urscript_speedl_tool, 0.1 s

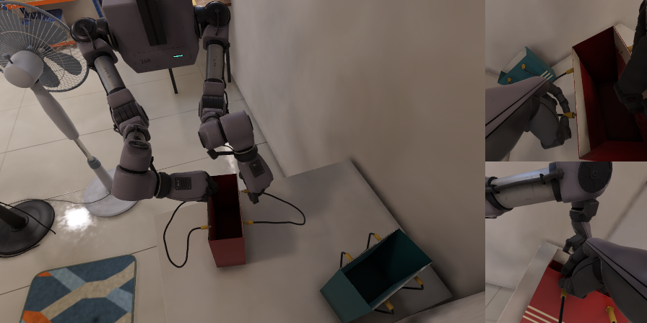R -113 641 408, 31 92 24, 94 -34 8, 0, tips 15 39 124, 21 51 124, 5 55 126, -11 40 59, -27 38 54. L 10 667 411, -6 98 17, -53 -17 83, 0, tips 13 -37 107, 21 -53 110, 5 -45 63, -12 -43 56, -28 -40 51. Base. Camera 1615, -1 78 62, 100 2 0

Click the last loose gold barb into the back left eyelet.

speedl(in_tool([0.000, 0.000, 0.000, 0.00, 0.00, 0.00]), a=5) # right
rq_move(255) # right
set_thumb([0.000, 0.000, 0.000]) # right
set_index([0.000, 0.000, 0.000]) # right
set_middle([0.000, 0.000, 0.000]) # right
set_ring([0.000, 0.000, 0.000]) # right
set_little([0.000, 0.000, 0.000]) # right
speedl(in_tool([0.000, 0.000, 0.000, 0.00, 0.00, 0.00]), a=5) # left
rq_move(255) # left
set_thumb([0.000, -0.024, -0.014]) # left
set_index([0.000, 0.027, -0.027]) # left
set_middle([0.000, 0.000, 0.000]) # left
set_ring([0.000, 0.000, 0.000]) # left
set_little([0.000, 0.000, 0.000]) # left
set_base([0.000, 0.000, 0.00])
